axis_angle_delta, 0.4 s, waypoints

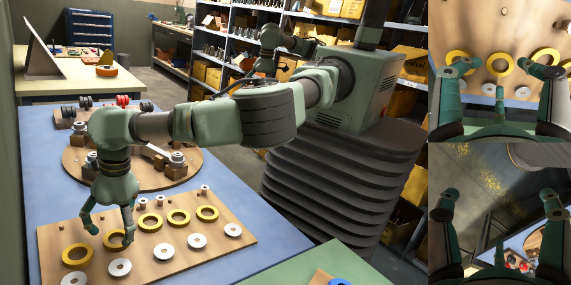R 428 -144 200, 0 0 -100, 0 100 0, 142, tips 0 -82 147, 71 41 147, -71 41 147. L 217 686 54, 0 0 -100, 41 -91 0, 71, tips 0 43 146, 38 -22 147, -37 -21 147. Base. Camera -241 957 523, 57 -71 -42, -74 -66 12

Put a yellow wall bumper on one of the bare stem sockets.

right position: 0.0 0.0 0.0; rotation: -0.21 0.97 0.08 0.1
left position: 0.0 -0.1 -2.5; gripper: 6.1; thumb: 0.0 -0.5 0.0; index: -0.4 0.2 0.0; middle: 0.4 0.2 0.0
